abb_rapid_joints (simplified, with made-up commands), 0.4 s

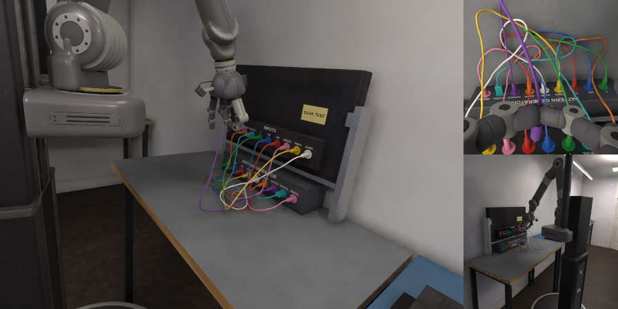R joints 23 4 33 144 -7 17 -89, 445 70 245, 29 8 -95, -12 99 4, 0, tips 0 -12 159, 30 91 178, 0 7 162, -30 91 178. Torso joints 851. Base. Camera 93 -637 391, 43 85 -28, 90 -42 11
MoveAbsJ [23.3,4.4,33.0,143.9,-7.2,17.4,-88.8], v10, fine, tool0;
g_MoveTo 0.0;
Set_thumb [0.0,-11.8,158.9];
Set_index [30.3,90.8,177.7];
Set_middle [0.0,6.6,161.9];
Set_ring [-30.3,90.7,177.7];
Set_torso [850.7];
Set_base [0.0,0.0,0.0];

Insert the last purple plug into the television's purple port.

MoveAbsJ [12.4,4.8,32.8,143.7,-17.8,17.6,-71.5], v200, fine, tool0;
Set_thumb [0.0,0.0,151.1];
Set_index [30.3,94.4,176.1];
Set_middle [0.0,-13.0,148.1];
Set_ring [-30.3,93.7,176.9];
Set_base [0.1,0.0,0.0];
